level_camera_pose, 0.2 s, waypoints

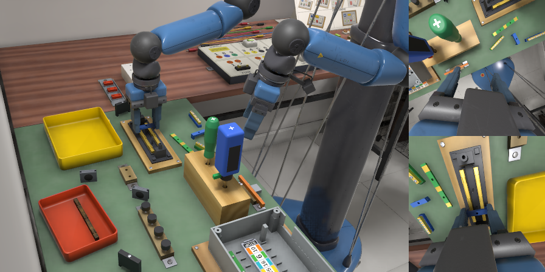R -108 635 948, 0 100 0, -89 0 -45, 45. L 145 527 822, -24 97 4, 15 0 99, 74. Base. Camera 684, 4 57 82, 100 -8 0
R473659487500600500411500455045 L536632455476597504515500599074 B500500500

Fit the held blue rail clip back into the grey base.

R473659487500600500411500455036 L536632456
